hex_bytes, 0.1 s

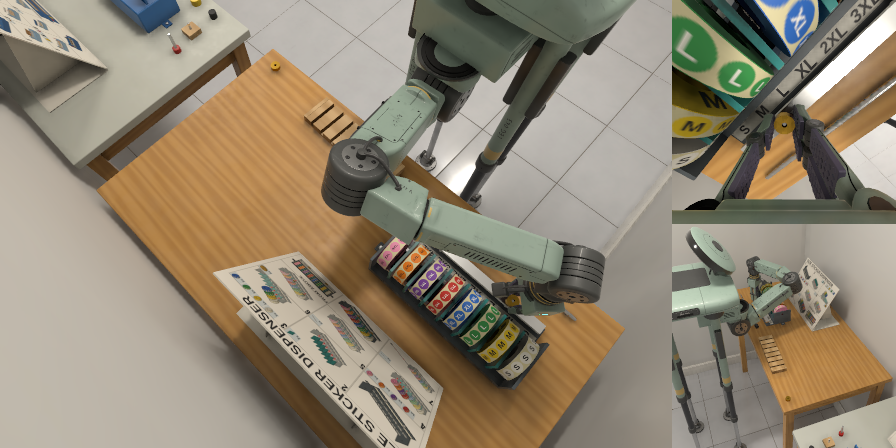R 339 853 136, 1 100 0, 0 0 100, 23. Base. Camera 904, -3 94 34, 100 3 0

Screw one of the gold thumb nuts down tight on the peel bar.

8008008008117F75B6BA0800800800
